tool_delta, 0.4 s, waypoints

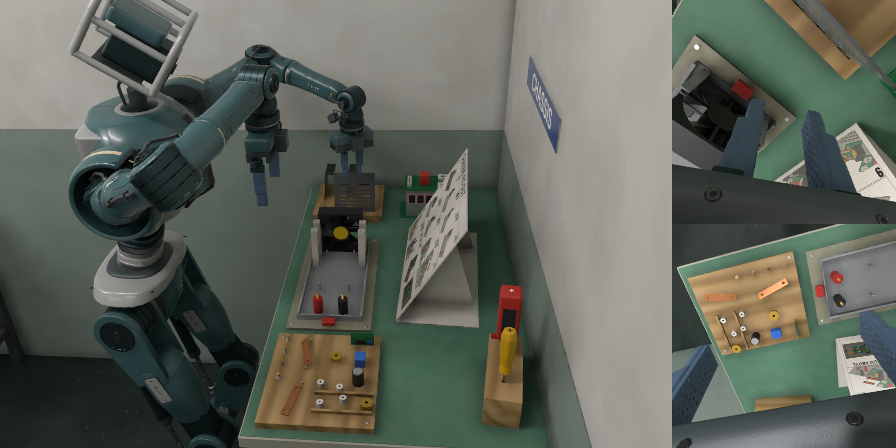R -158 596 1160, 0 100 0, 12 0 99, 110. L 9 820 1662, -2 100 -1, 92 3 39, 30. Base. Camera 995, -2 51 86, 100 4 0

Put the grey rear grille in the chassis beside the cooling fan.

R500500500 L521521492500498442500 B500500500
